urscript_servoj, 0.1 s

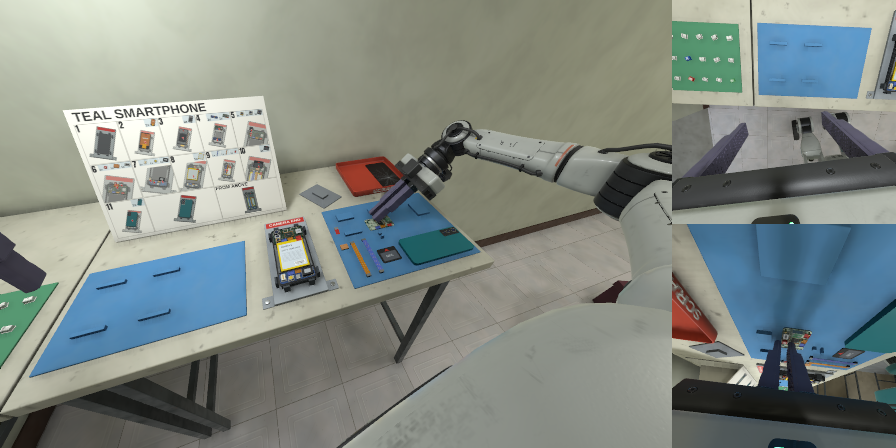R joints 83 72 -89 75 -45 75 -84, 499 -356 24, 14 69 -71, -98 20 0, 11. L joints -34 136 55 99 128 -92 44, 418 249 208, 0 0 -100, 0 -100 0, 128. Torso joints 290. Head -28 42. Camera 143 -40 406, 65 -35 -67, -48 -88 0
servoj([1.4475, 1.2579, -1.5607, 1.3081, -0.7923, 1.3125, -1.4720]) # right
rq_move(233) # right
servoj([-0.5980, 2.3736, 0.9524, 1.7360, 2.2267, -1.6119, 0.7673]) # left
rq_move(0) # left
set_torso([0.290])
set_head([-0.4971, 0.7334])

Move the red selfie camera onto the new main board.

rq_move(239) # right
